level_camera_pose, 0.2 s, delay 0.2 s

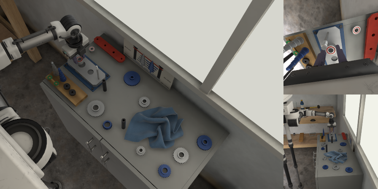R -216 1008 666, 0 100 1, 66 0 75, 33. Base. Camera 1081, 7 90 44, 100 -7 0
R446752416500600501566500575033 B500500500

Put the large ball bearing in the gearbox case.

R446754416500600501566499575000
